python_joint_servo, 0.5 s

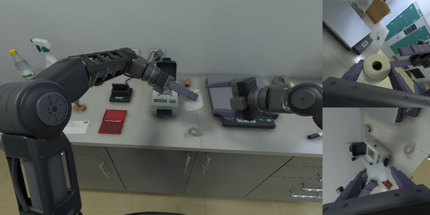R joints -57 -32 -42 127 -18 36 68, 475 -150 254, 61 54 -59, -50 -32 -81, 80. L joints -21 29 -13 88 52 72 114, 519 -78 226, -10 -88 -47, -80 -21 56, 69. Torso joints 537. Camera 52 4 646, 69 4 -73, 6 -100 0
right.servo_j([-0.996, -0.560, -0.741, 2.217, -0.316, 0.629, 1.187])
right.gripper.move(0.080)
left.servo_j([-0.373, 0.500, -0.226, 1.536, 0.904, 1.260, 1.984])
left.gripper.move(0.069)
torso.move(0.537)

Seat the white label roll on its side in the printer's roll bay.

right.servo_j([-1.087, -0.460, -0.857, 2.221, -0.272, 0.509, 1.146])
left.servo_j([-0.372, 0.501, -0.226, 1.535, 0.905, 1.261, 1.984])
left.gripper.move(0.060)
